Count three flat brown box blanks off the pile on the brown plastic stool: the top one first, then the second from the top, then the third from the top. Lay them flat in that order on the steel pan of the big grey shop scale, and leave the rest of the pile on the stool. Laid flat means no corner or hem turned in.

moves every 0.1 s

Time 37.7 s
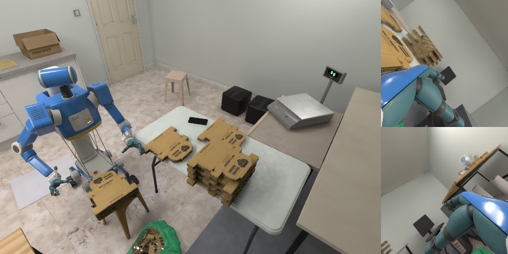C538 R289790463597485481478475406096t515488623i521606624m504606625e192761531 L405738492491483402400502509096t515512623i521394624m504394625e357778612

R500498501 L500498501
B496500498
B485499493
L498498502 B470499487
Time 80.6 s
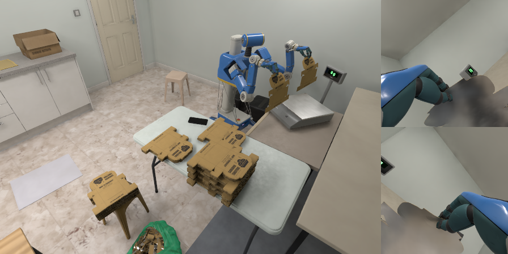C538 R673672639547570445545428447000t515537625i522548625m503549626e629734660 L776671727547569445455572553000t515462625i522449626m504452626e763733772

hold
hold
hold
hold
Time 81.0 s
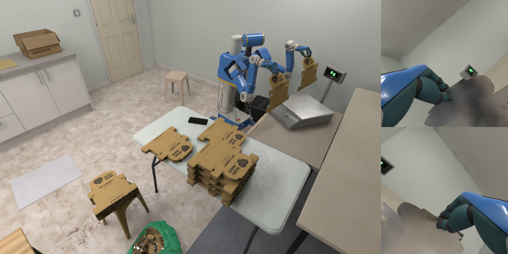C538 R673672639547570445545428447000t515537625i522548625m503549626e629734660 L776671727547569445455572553000t515462625i522449626m504452626e763733772

hold
hold
hold
hold
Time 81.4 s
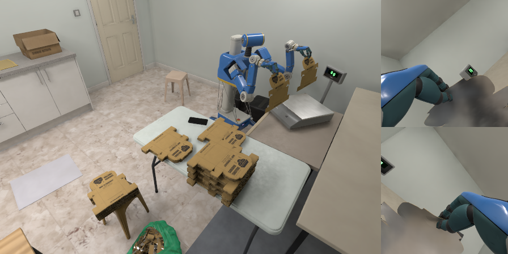C538 R673672639547570445545428447000t515537625i522548625m503549626e629734660 L776671727547569445455572553000t515462625i522449626m504452626e763733772

hold
hold
hold
hold
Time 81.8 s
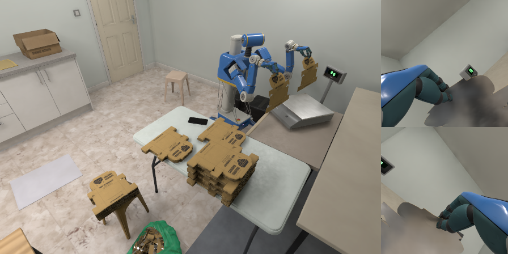C538 R673672639547570445545428447000t515537625i522548625m503549626e629734660 L776671727547569445455572553000t515462625i522449626m504452626e763733772

hold
hold
hold
hold
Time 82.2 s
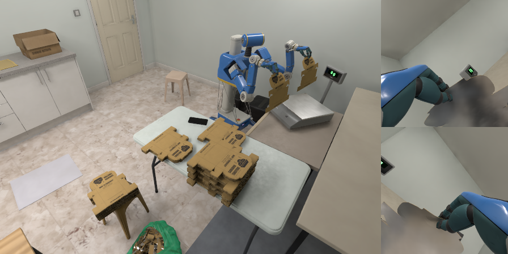C538 R673672639546570445545428447000t515537625i522548625m503549626e629734660 L776671727547569445455572553000t515462625i522449626m504452626e763733772

hold
L493499494500503500500
L485499485499505500500
L478499476499508499500
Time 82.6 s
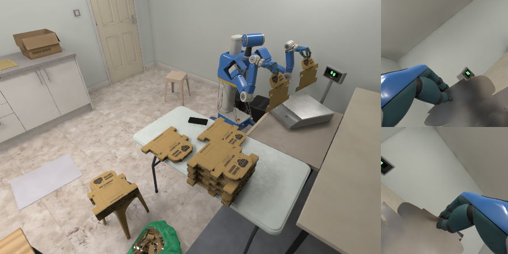C538 R673672639546570445545428447000t515537625i522548625m503549626e629734660 L772671723544569443458573554000t515462625i522449626m504452626e762734771

L473500470498510499500
L469500464498512499500
L467500459498513499500
L467500456498514499500
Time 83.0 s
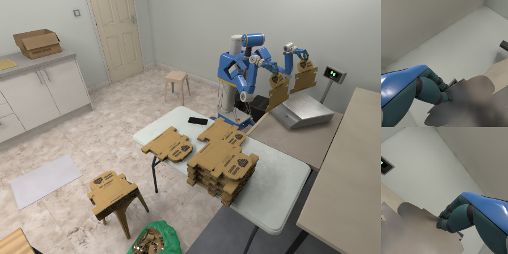C538 R673672639546570445545428447000t515537625i522548625m503549626e629734660 L761671710537567436466574558000t515462625i522449626m504452626e757735764

L467500455497514499500
L470500454497513499500
L474500452497512498500
L481500450497510498500
